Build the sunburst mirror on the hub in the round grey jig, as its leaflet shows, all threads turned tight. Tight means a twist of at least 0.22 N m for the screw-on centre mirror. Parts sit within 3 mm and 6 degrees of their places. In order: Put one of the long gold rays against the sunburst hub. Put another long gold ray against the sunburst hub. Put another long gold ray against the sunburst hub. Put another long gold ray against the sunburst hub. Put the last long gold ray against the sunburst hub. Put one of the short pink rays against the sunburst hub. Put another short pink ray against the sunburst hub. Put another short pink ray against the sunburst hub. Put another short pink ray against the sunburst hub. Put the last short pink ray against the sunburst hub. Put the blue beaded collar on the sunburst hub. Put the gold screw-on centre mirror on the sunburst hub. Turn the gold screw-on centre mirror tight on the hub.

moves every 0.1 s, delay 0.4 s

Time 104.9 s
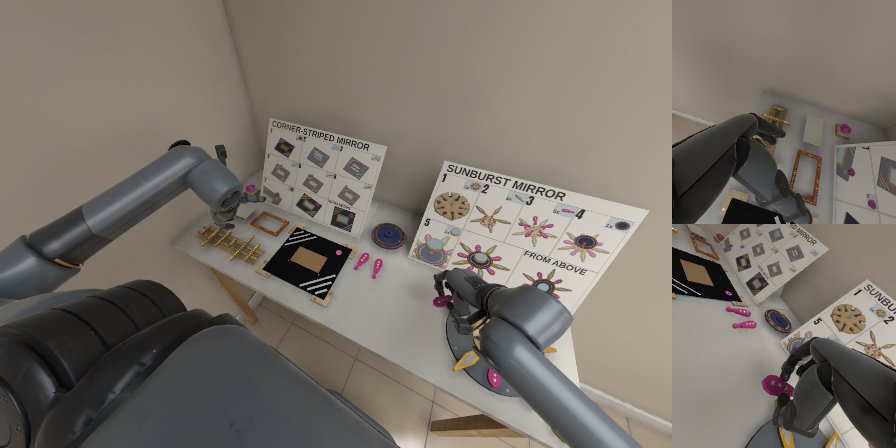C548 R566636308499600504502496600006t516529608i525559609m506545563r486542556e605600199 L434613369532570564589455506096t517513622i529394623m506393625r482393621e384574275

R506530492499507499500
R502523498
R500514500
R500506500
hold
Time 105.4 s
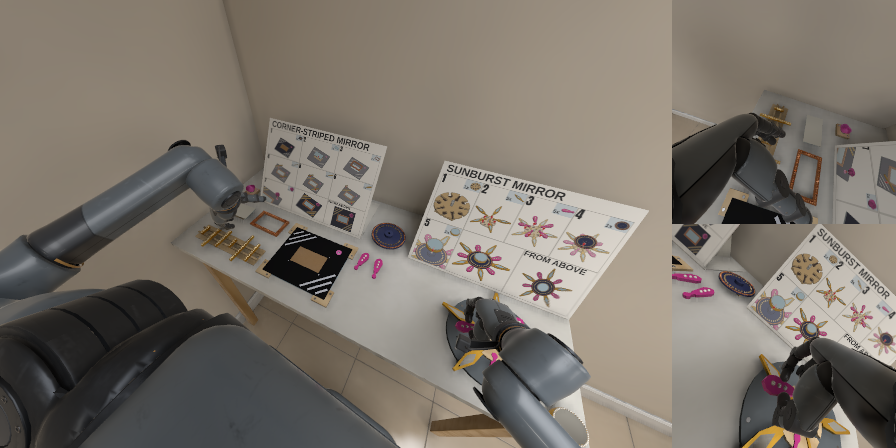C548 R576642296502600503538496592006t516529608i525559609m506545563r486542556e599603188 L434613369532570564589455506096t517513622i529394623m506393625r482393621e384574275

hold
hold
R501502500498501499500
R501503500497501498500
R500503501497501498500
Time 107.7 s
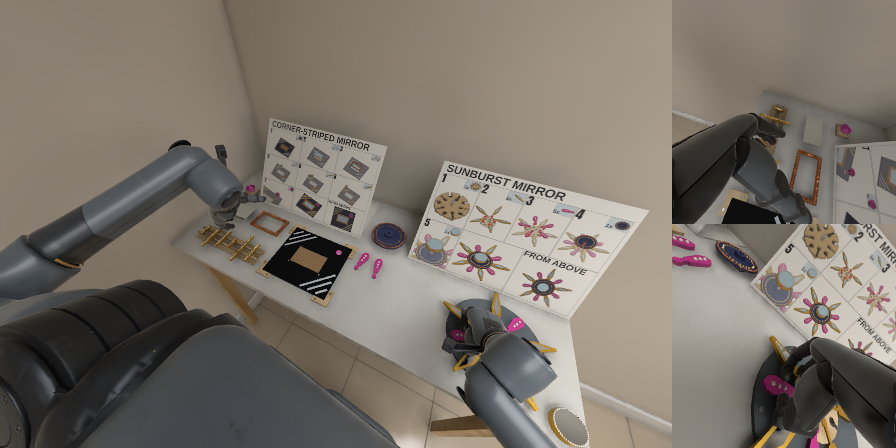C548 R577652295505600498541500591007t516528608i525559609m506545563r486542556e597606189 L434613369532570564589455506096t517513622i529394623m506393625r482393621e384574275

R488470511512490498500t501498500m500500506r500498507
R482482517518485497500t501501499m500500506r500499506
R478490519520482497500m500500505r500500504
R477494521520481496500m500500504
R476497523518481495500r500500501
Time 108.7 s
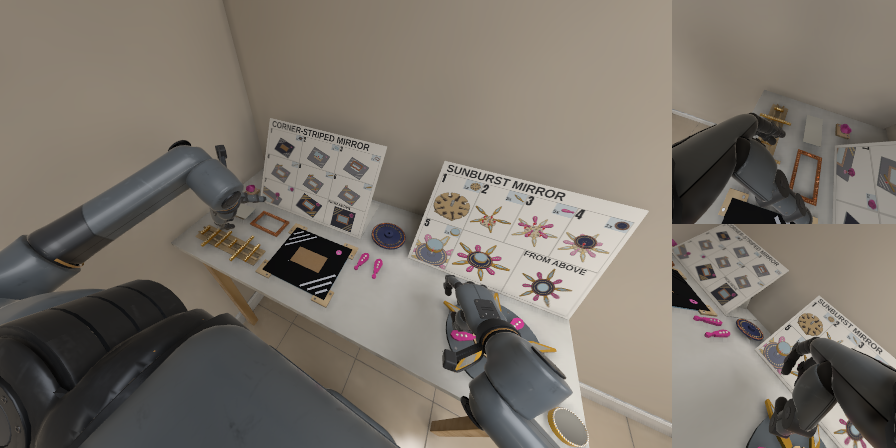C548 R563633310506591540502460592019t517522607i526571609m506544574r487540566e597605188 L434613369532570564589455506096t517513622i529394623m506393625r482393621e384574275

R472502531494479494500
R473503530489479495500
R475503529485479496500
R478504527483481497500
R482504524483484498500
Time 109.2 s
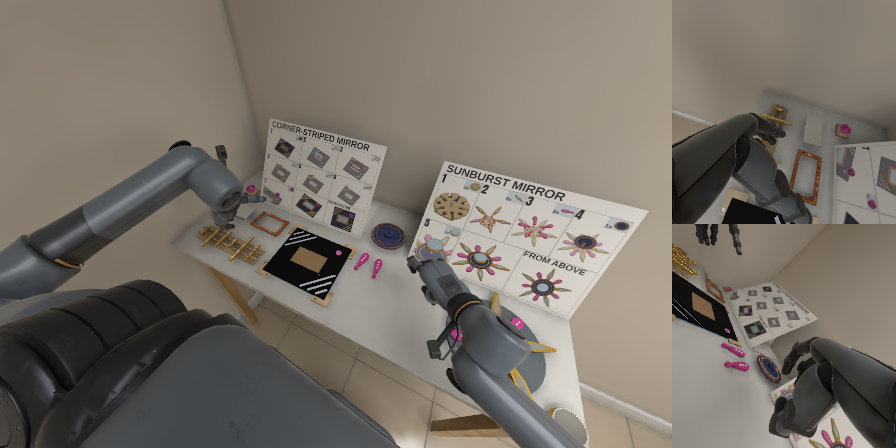C548 R548633325500587550465453581019t517522607i526571609m506544575r487540567e604602205 L434614369531570564589455506096t517513622i529394623m506393625r482393621e384574275

R485504519484487499500
R488503515486489500500
R492503513487491500500e475451543
R493511512489493501500e475482532
R492524510490494501500e478516520
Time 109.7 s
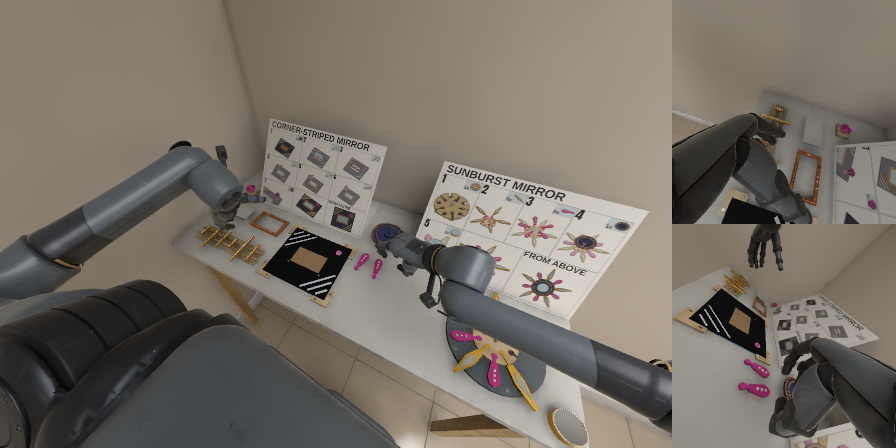C548 R535636338492597525434477572019t517522607i526571609m506544575r487540567e611573243 L434614369531571564589455506096t517513622i529394623m506393625r482393621e384574275

R494530505492495501500e482528513
R497524502
R499516500
R500508499
hold
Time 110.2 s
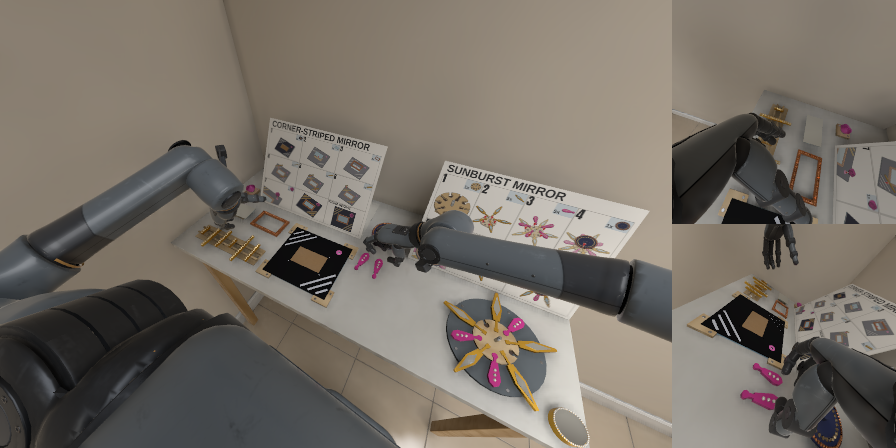C548 R531642345490599501423492563019t517522607i526571609m506544575r487540567e600559263 L435613369532570564589455506096t517513622i529394623m506393625r482393621e384574275

R500501500
hold
hold
hold
R501503500
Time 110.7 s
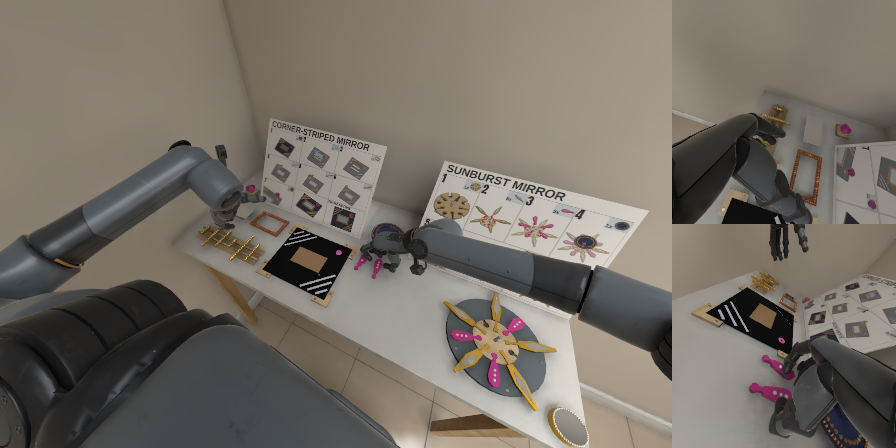C548 R529650345489599497422493562019t517522607i526571609m506544575r487540567e596565265 L434613369532570564589455506096t517513622i529394623m506393625r482393621e384574275

R501506500
R500506499
R500505499
R500505500
R500505500
R500505500
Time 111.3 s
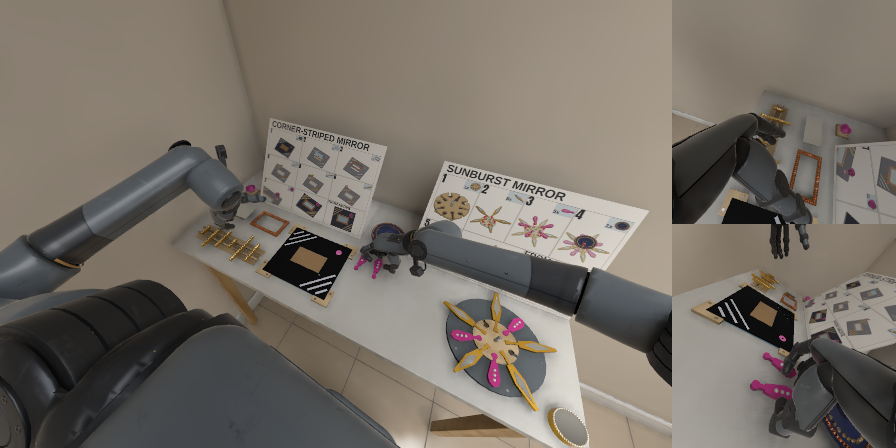C548 R530652345489599497422493562019t517522607i526571609m506544575r487540567e596566265 L434613369532570564589455506096t517513622i529394623m506393625r482393621e384574275

R501505500
hold
R500501500
hold
hold
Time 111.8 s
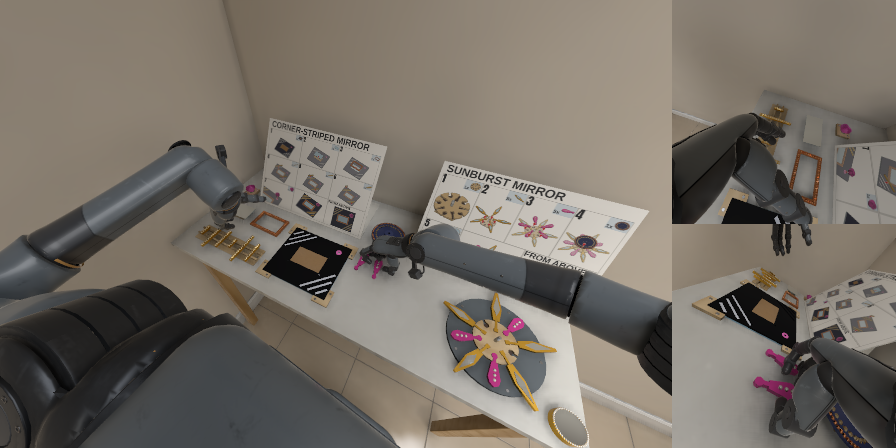C548 R530655345489599497422493562019t517522607i526571609m506544575r487540567e595568265 L434613369532570564589455506096t517513622i529394623m506393625r482393621e384574275

Rt500503500i500497499
Rt500505500i499494499
hold
Ri500495500
Ri500496500
Rt500501500i500496500
Rt500502500i500495500
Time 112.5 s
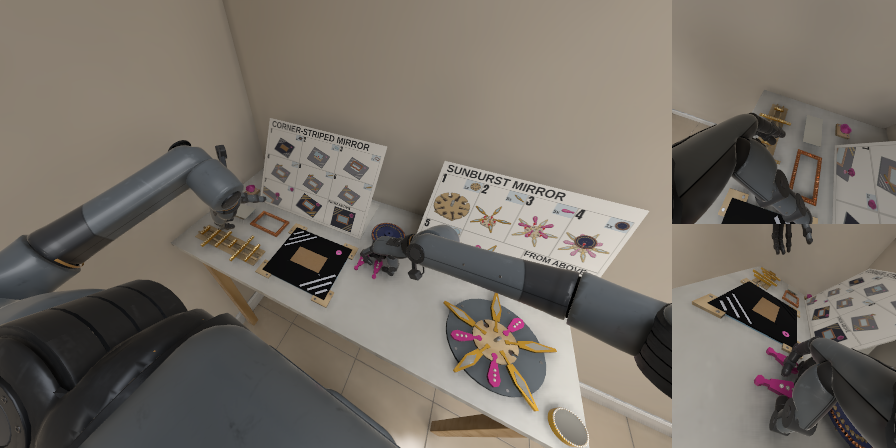C548 R530655345489599497422493562014t517525607i526567609m506544575r487540567e595568265 L434613369532570564589455506096t517513622i529394623m506393625r482393621e384574275

Rt500503500i500496500
Rt500504500i500495500
Rt500501499i500499499
Rt501503498i500497498m500500498r500500498
Rt501505497i500495496m500500497r500500497
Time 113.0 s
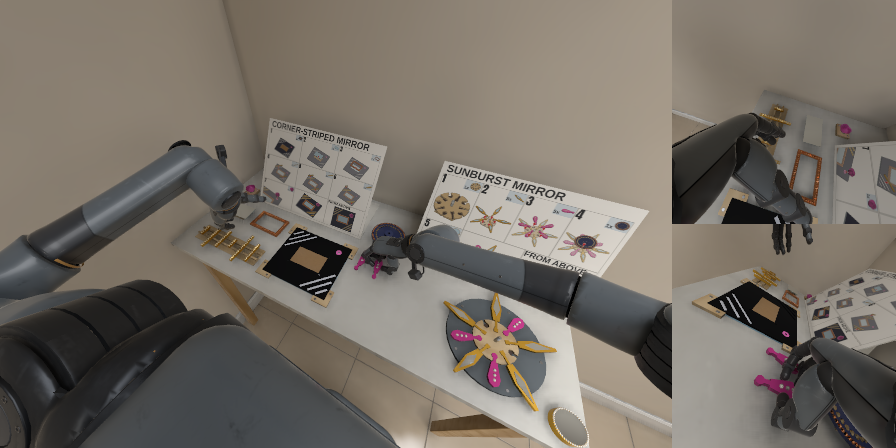C548 R530655345489599497422493562008t517528608i525560609m506544575r487540567e595568265 L434613369532570564589455506096t517513622i529394623m506393625r482393621e384574275

hold
Rt501506498i500493497m500500497r500500497
Rm500500497r500500497
Rm500500497
Rm500500497r500500497
R500498499
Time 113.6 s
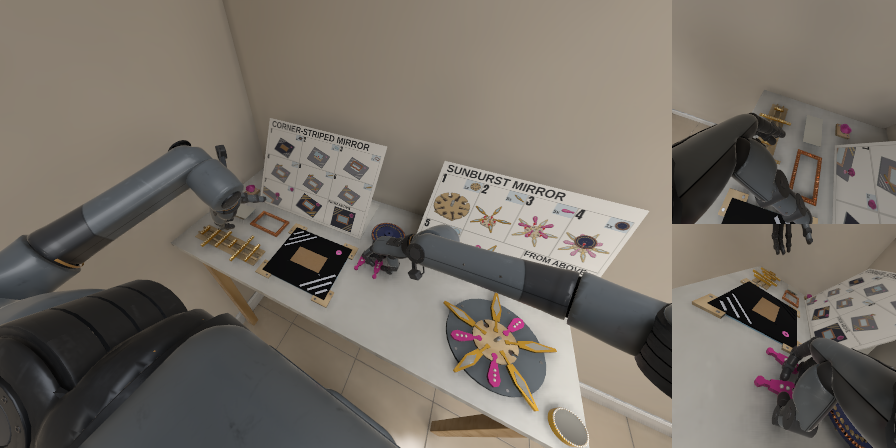C548 R530655345489599497422493562007t517529607i525560609m506544572r487540564e595568265 L434613369532570564589455506096t517513622i529394623m506393625r482393621e384574275

R500490499m500500497r500501497
R500479500
R503465499500499500500m500500497r500501498e510478497
R507457495500497501500e514474493
R523467486500494500500
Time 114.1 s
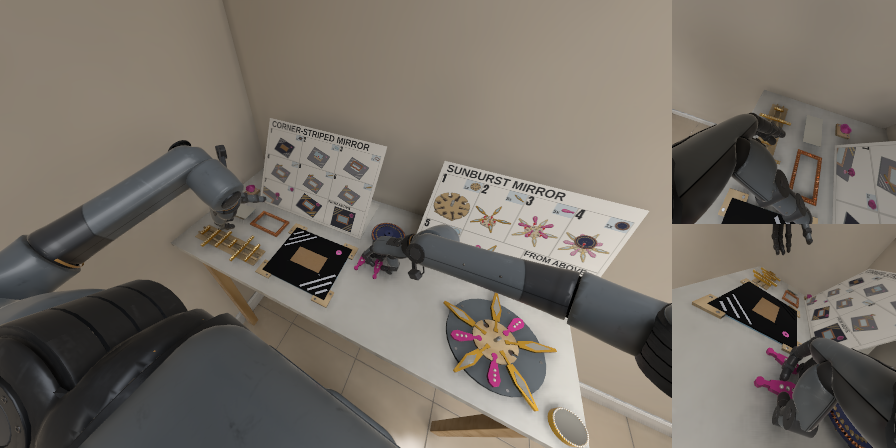C548 R529654345489599497422493562006t517529607i525560609m506544568r487540560e596567264 L434613369532570564589455506096t517513622i529394623m506393625r482393621e384574275

R539483477500490500500m500501498r500501499
R549494472500487500500
R551500471500487500500e522506469
R551501470499487500500e518503472
R550501470499486500500e515504473
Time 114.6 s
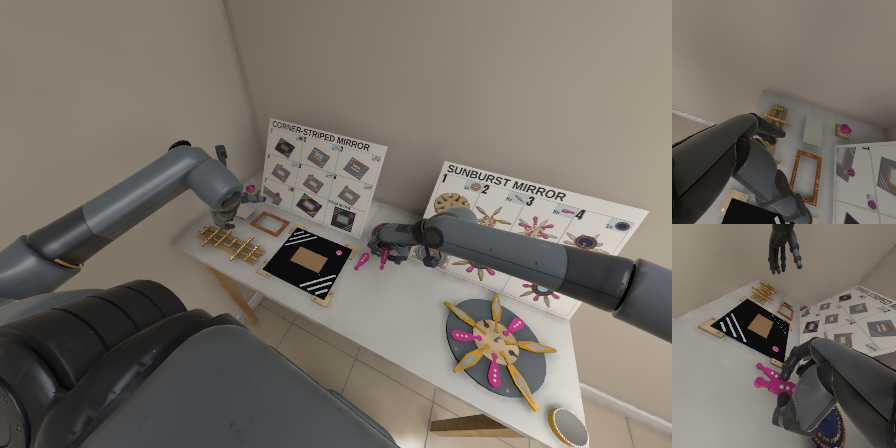C548 R537637341490599497418493557006t517529607i525560609m506544564r487542557e606559257 L435614369532570564589454506096t517513622i529394623m506393625r482393621e385574275

R551501471499486500500e513503473
R552501470499487500500e511501476
R552501470499487501500e509499478
R549504471499487501500
R538515477499489500500
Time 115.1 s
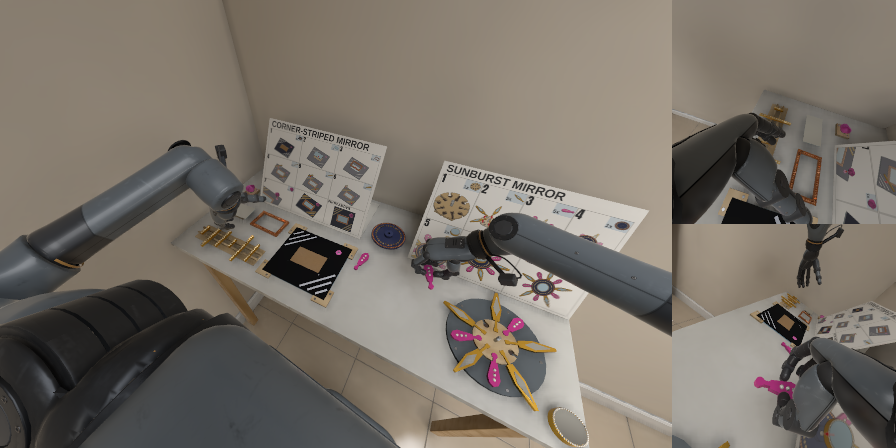C548 R561636327491599496408493537007t517529608i525560609m506545563r486543557e614560243 L434613369532570564589455506096t517513622i529394623m506393625r482393621e384574275

R526525485499493500500
R514527492
R504522498
R500513500500499499500
R500505500
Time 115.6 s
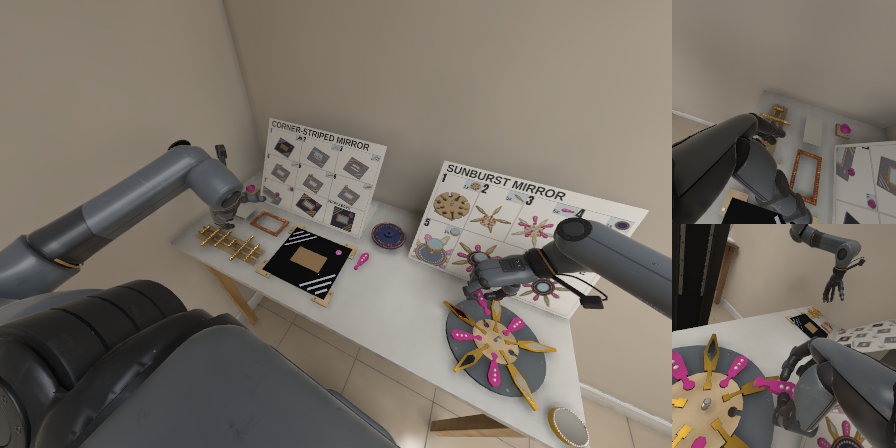C548 R588640311491599493401492514007t517529608i525560609m506545563r486543557e618563233 L434613369532570564589455506096t517513622i529394623m506393625r482393621e384574275

R500501500
hold
hold
hold
R500501500500501499500
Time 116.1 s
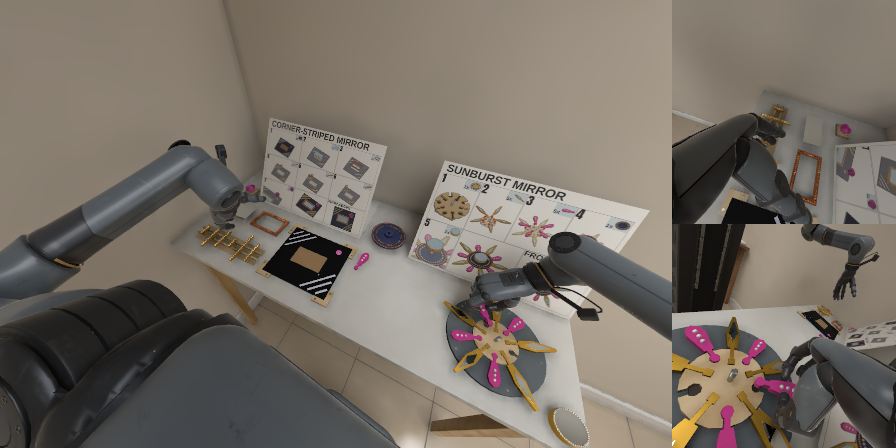C548 R590648310491599493401492512007t517529608i525560609m506545563r486543557e617567234 L434613369532570564589455506096t517513622i529394623m506393625r482393621e384574275

R500503501499502498500
R500504501499503497500
R500504501
R501504500500501498500e500497502
R500504500
R500503500
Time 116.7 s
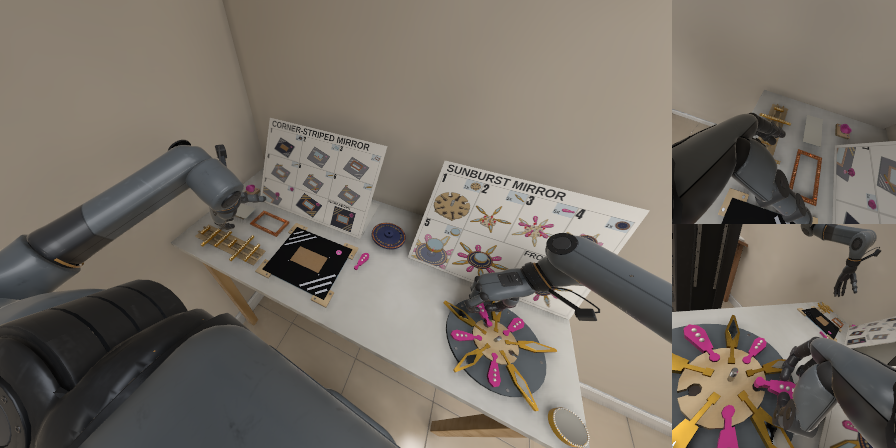C548 R590650310494599492401495515007t517529608i525560609m506545563r486543557e617567234 L434613369532570564589455506096t517513622i529394623m506393625r482393621e384574275

R500504500
R500503500
R500503500
R500503500
hold
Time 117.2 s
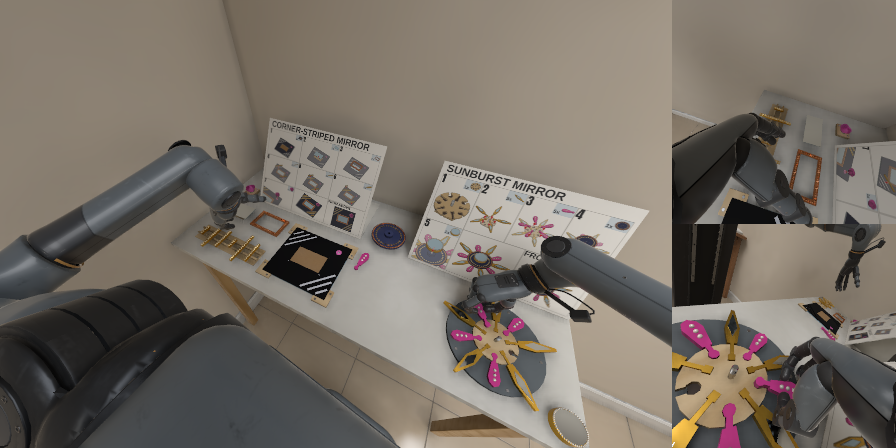C548 R590652311496600492401497516007t517529608i525560609m506545563r486543557e616567235 L434613369532570564589455506096t517513622i529394623m506393625r482393621e384574275

hold
Rt501503499i499496498
Rt501500500i500499500
R500500499t500499500i500501500
R500497499t500498500i500502500
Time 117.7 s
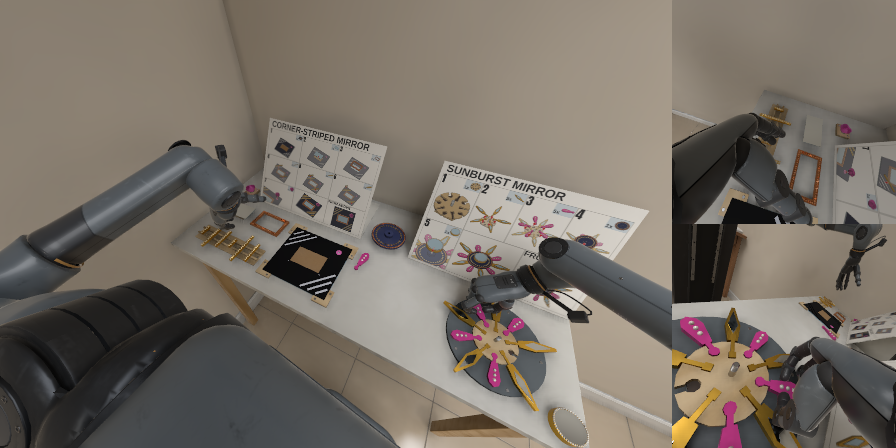C548 R590653311496600492401497516007t517529607i525560609m506545563r486543557e616567235 L434613369532570564589455506096t517513622i529394623m506393625r482393621e384574275

R500489500t500497500i500503499
R500478501t500496500i501506500m500499502r500499502
R496467502503501499500t500493500i501509500m500499506r500499505
R491461504508503498500t501496500m500498507r500499505e509477483
R483470508516506496500m500499507r500499506e509478477
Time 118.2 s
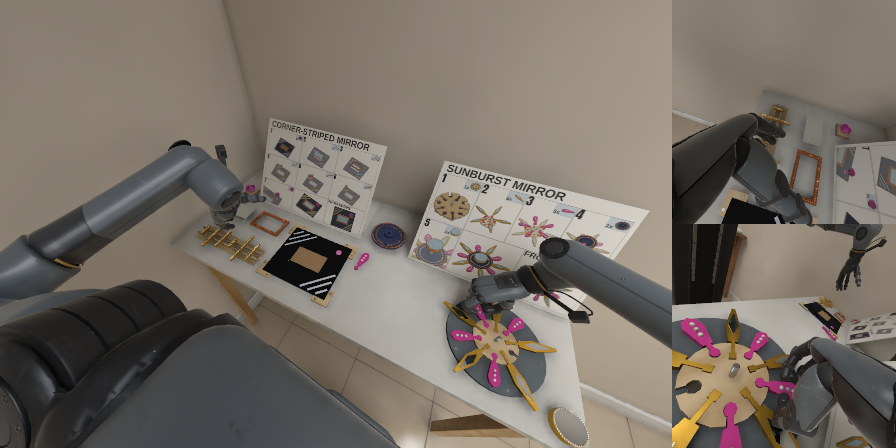C548 R590652310496600492401497516009t517528607i525561609m506545563r486543557e616567235 L434613369532570564589455506096t517513622i529394623m506393625r482393621e384574275

R475483512523508495500m500500506r500499505
R469492514526510496500r500499504
R468495516525510498500m500500503
R470496516522509501500r500500501
R473498516518508503500m500500501r500500501
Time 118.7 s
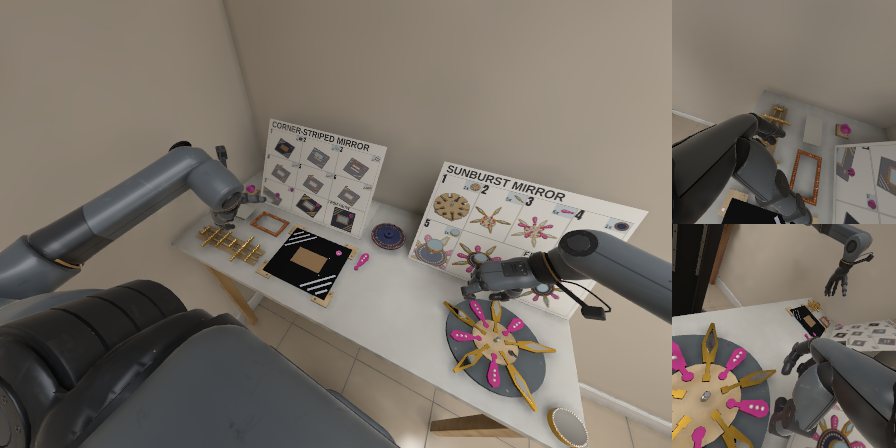C548 R585637314501600509402499522018t517522608i526571609m506543571r487541563e620558227 L435614369532570564589455506096t517513622i529394623m506393625r482393621e384574275

R470499516516507505500e498527495
R462499520515508508500e491556494
R457499525512510511500e481576496
R457500528505511513500e471575506
R457502530498511514500e466562517
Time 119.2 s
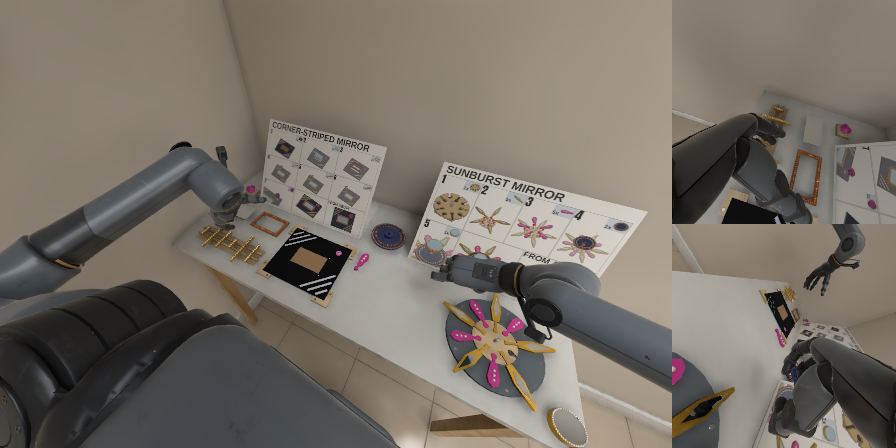C548 R567633325506587548408486536019t518522608i526571609m506544575r487540566e621561219 L434614369532570564589455506096t517513622i529394623m506393625r482393621e384574275

R458503530491511513500e466544529
R460505529485511512500e468528539
R463506528480510510500
R465506527477510508500
R466507525474509506500
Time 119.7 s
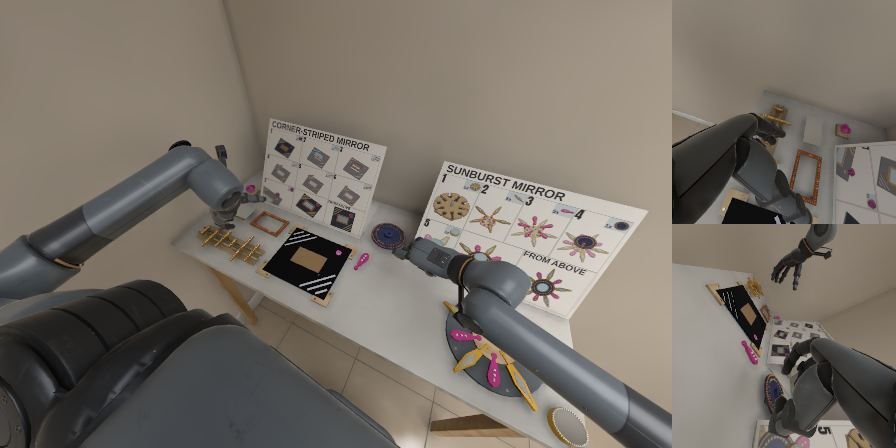C548 R543633340496586550422465553019t518522608i526571609m506544575r487540567e607594226 L434614369531570564589455506096t517513622i529394623m506393625r482393621e384574275

R470511522475508504500
R478522516481506502500
R487531509488503500500
R496529503494501500500
R500520500
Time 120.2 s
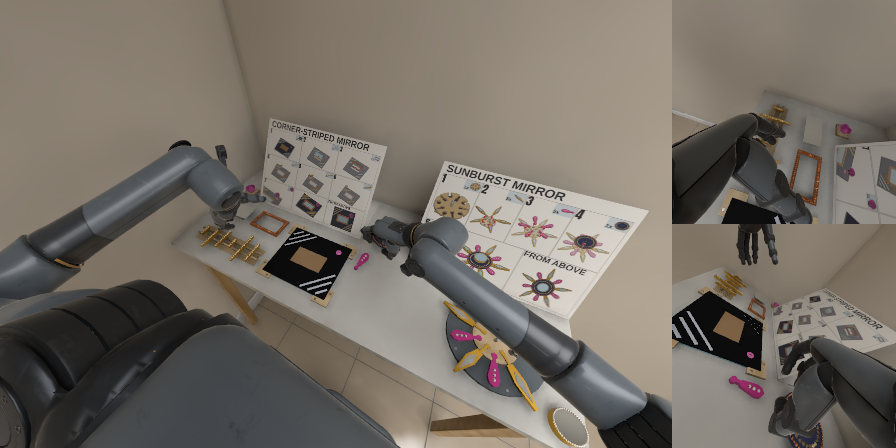C548 R524637352489599511438484577019t518522607i526571609m506544575r487540567e591594252 L434613369531571564589455506096t517513622i529394623m506393625r482393621e384574275

R501511499
R500504500
R500502500
hold
hold
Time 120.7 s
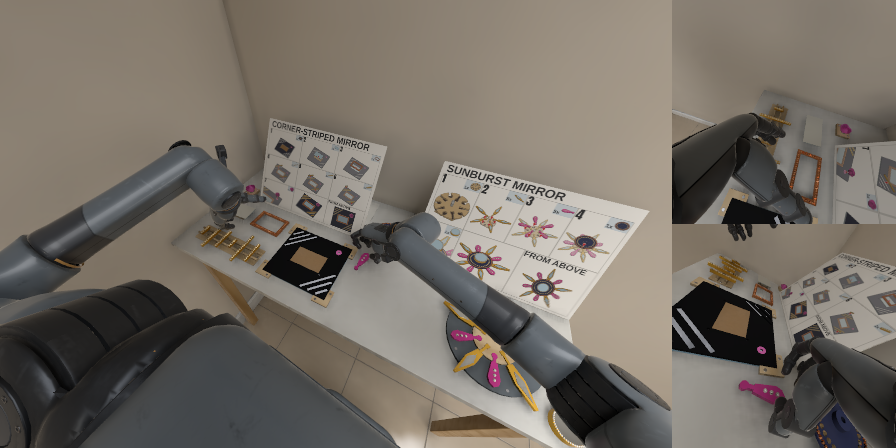C548 R521649354488599499440494580019t518522607i526571609m506544575r487540567e584595258 L434613369531570564589455506096t517513622i529394623m506393625r482393621e384574275

R500502499
R500505499501501500500
R499506499
R499504499
R500504500
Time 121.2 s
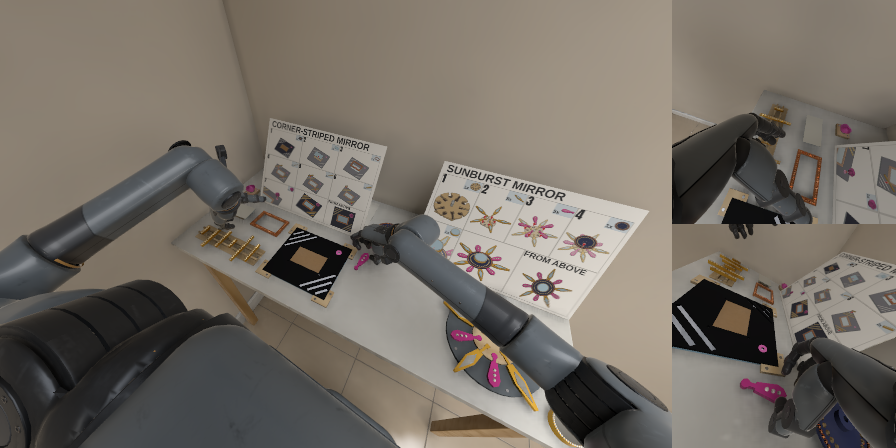C548 R521650354488599500440493580019t518522607i526571609m506544575r487540567e584595257 L434613369532570564589455506096t517513622i529394623m506393625r482393621e384574275

R500505500
R500505500
R500505500
hold
hold
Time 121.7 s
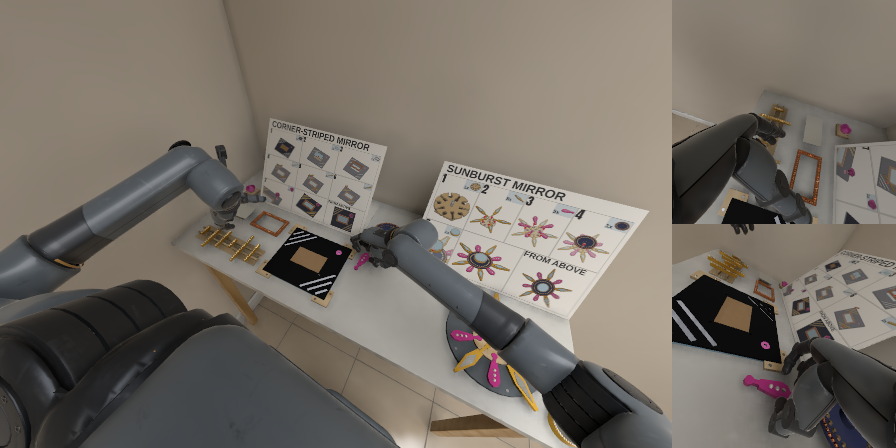C548 R521653354489599500441493580019t518522607i526571609m506544575r487540567e583597257 L434613369532570564589455506096t517513622i529394623m506393625r482393621e384574275

hold
Rt500505500i500495500
hold
Ri500495500
Ri500495500
Rt500501500i500495500
